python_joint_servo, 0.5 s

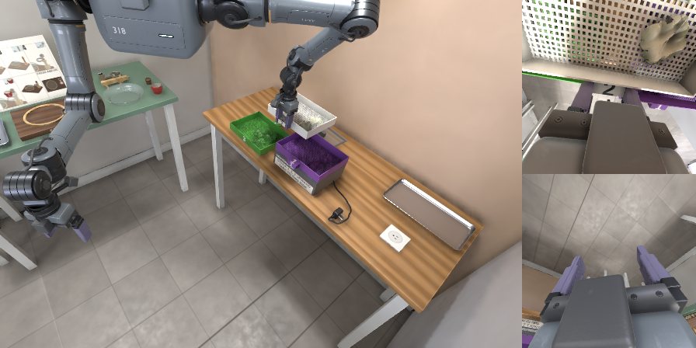R joints 16 -3 -11 84 -1 -100 13, 516 -148 160, 0 0 -100, 0 -100 0, 94. L joints -30 95 -99 126 43 -23 -156, -114 437 174, 0 0 -100, 71 71 0, 49. Torso joints 741. Base. Camera 872 386 876, -69 -1 -73, -10 99 7
right.servo_j([0.278, -0.058, -0.192, 1.459, -0.020, -1.742, 0.220])
right.gripper.move(0.094)
left.servo_j([-0.523, 1.661, -1.730, 2.204, 0.757, -0.399, -2.729])
left.gripper.move(0.049)
torso.move(0.741)
base.move(0.000, 0.000, 0.000)

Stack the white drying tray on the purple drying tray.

right.servo_j([0.278, -0.059, -0.191, 1.458, -0.020, -1.742, 0.219])
left.servo_j([-0.365, 1.881, -1.446, 2.256, 0.267, -0.376, -2.414])
left.gripper.move(0.040)
